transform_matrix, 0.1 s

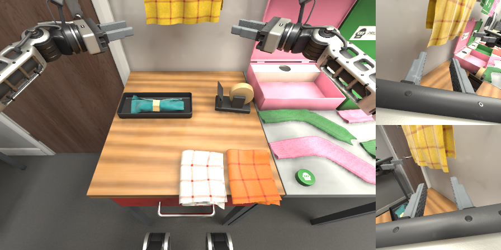R 637 -150 1046, 55 83 -3, 83 -56 0, 43. L 634 182 1043, 56 -83 -4, -83 -56 0, 42. Base. Head 0 52. Camera 116 0 1251, 62 0 -79, 0 -100 0
right matrix: 0.021 0.832 0.555 0.637 0.024 -0.555 0.831 -0.150 0.999 -0.004 -0.032 1.046; gripper: 0.043
left matrix: 0.024 -0.827 0.562 0.634 -0.032 -0.562 -0.826 0.182 0.999 0.002 -0.040 1.043; gripper: 0.042
base: 0.000 0.000 0.000
head: 0.000 0.908

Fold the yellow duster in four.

right matrix: 0.020 0.831 0.557 0.656 0.025 -0.557 0.830 -0.135 0.999 -0.002 -0.032 1.048
left matrix: 0.023 -0.826 0.563 0.652 -0.033 -0.564 -0.825 0.168 0.999 0.000 -0.040 1.044
